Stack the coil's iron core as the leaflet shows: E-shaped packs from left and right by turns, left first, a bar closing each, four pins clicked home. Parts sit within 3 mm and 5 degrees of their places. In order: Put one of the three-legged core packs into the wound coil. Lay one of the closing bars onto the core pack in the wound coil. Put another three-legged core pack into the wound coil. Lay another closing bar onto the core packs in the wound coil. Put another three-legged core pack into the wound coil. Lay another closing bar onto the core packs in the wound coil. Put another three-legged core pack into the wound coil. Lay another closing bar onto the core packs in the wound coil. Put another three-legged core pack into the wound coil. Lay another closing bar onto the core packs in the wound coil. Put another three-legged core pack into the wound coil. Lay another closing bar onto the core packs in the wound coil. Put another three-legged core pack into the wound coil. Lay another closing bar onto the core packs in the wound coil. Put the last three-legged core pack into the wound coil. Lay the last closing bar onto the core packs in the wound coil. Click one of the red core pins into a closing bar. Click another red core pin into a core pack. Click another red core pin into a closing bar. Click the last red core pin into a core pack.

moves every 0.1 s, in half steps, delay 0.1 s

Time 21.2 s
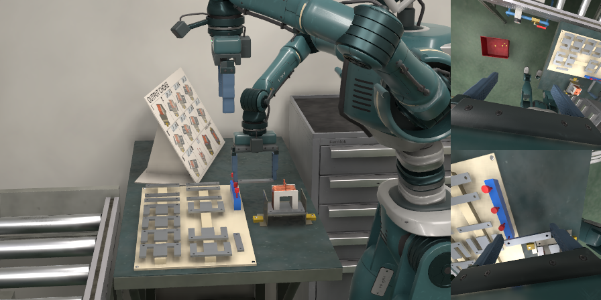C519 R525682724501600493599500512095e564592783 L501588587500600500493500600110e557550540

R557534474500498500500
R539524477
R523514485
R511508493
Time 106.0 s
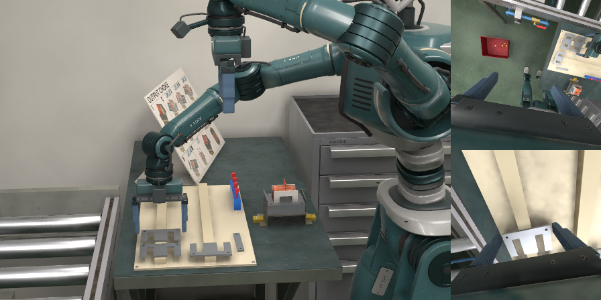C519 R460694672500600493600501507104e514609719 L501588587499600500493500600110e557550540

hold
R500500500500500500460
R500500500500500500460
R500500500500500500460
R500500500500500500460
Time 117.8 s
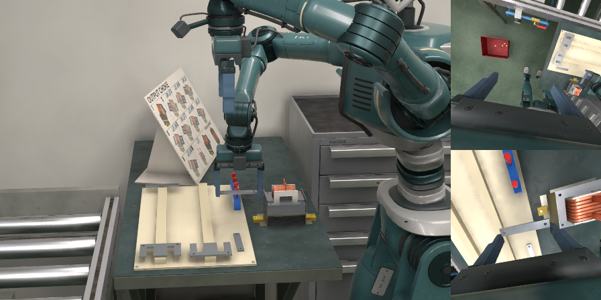C519 R513677690500600507600500503095e525593753 L501588587499600500493500600110e557550540

R586508456498502499500
R587516475
R577522493500502500500e494524485
R563522504e499520494
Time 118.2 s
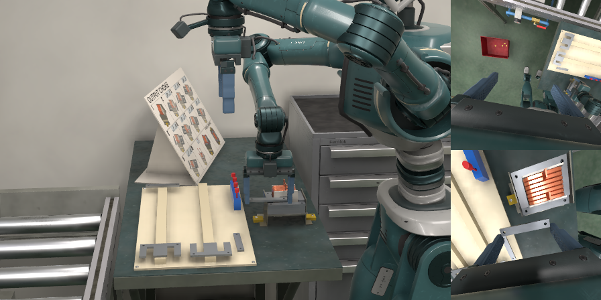C519 R533680682500600507600500502095e522599748 L501588587500600500493500600110e557550540

R542516508
R524512509
R509506508
R503502503
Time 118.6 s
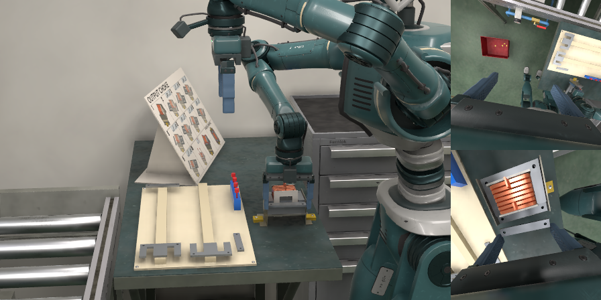C519 R540683684500600507600500501095e523601749 L501588587499600500493500600110e557550540

hold
hold
R499500507
R499502514
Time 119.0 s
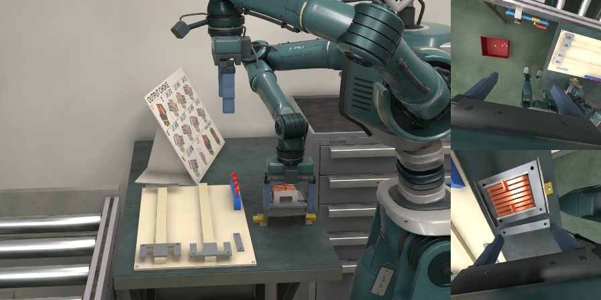C519 R540683685500600507600500501095e523601749 L501589587500600500493500600110e557550540

R494502513
R494500508
R497500507500498500500
R498500509500496500500
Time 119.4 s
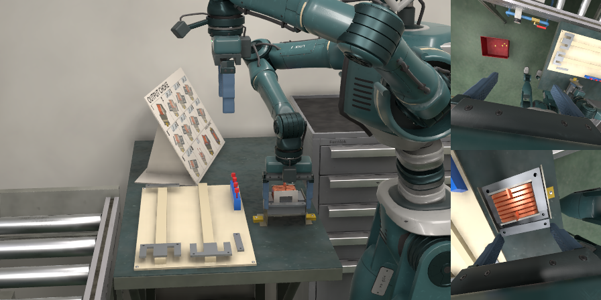C519 R539683687500600507600500502095e525601752 L501588587499600500493500600110e557550540

R498500509500494500500
R501500508500492500500
R501500506500494500500
R500500503500498500510
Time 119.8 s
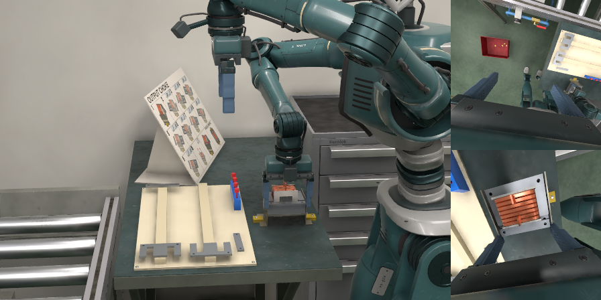C519 R539684689500600506600500507095e526600753 L501588587499600500493500600110e557550540

R500500500500500500506
R500500500
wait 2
R502500494
R502500488
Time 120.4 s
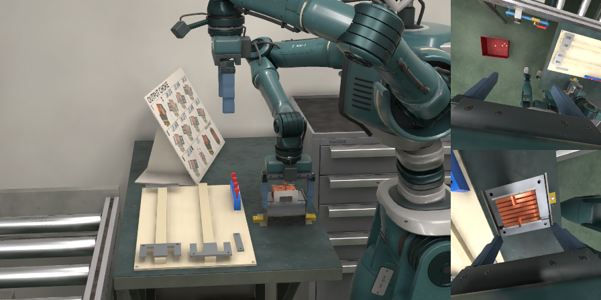C519 R539684688500600506600500507101e525600753 L501588587499600500493500600110e557550540

R500502490
R501504496
R500504500
R500502500
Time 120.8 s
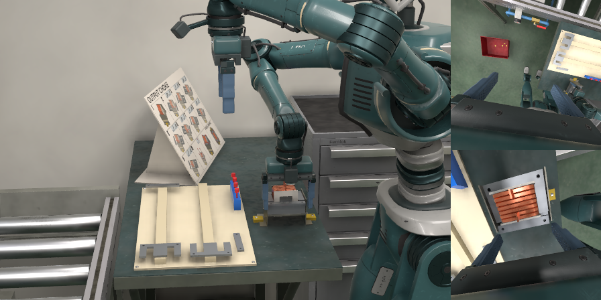C519 R539684687500600506600500507101e525601752 L501588587499600500493500600110e557550540

hold
R500500500500500500490
hold
hold
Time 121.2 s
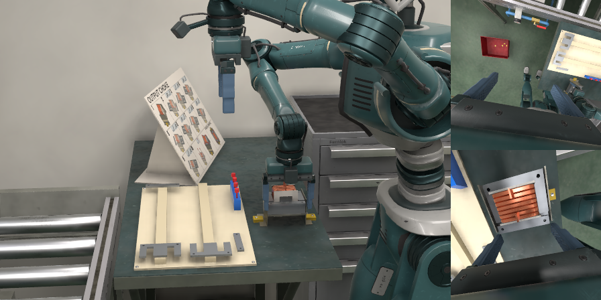C519 R539684687500600506600500507091e525601752 L501588587499600500493500600110e557550540

hold
hold
R501500506
R498500512
R498500512
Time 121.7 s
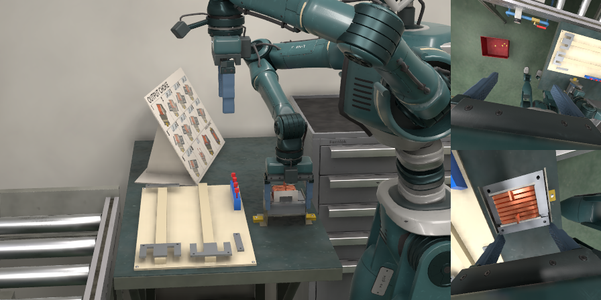C519 R539684688500600506600500507091e525601753 L501588587499600500493500600110e557550540

R499500507
hold
hold
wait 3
R497496488
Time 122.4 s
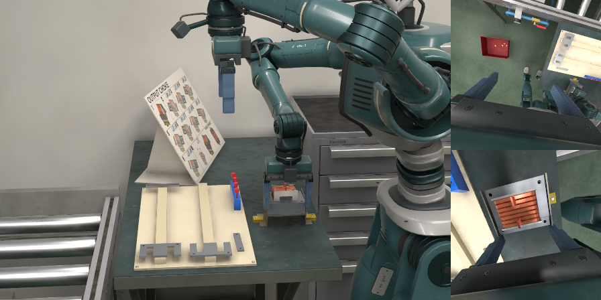C519 R539684689500600506600500507091e526600754 L501588587499600500493500600110e557550540

R491490473500500500513
R475488454
R455488441e465490441
R440488431
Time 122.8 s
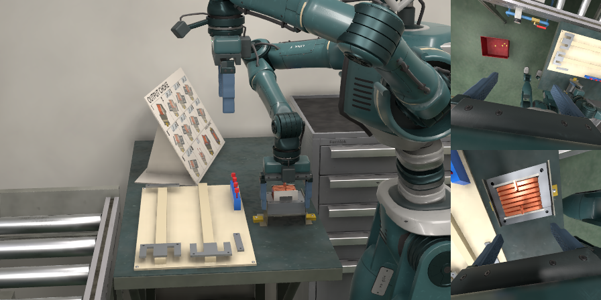C519 R535682682500600507600500507104e520599745 L501588587499600500493500600110e557550540

R428490427500498500500
R422492427
R421494426
R418498427
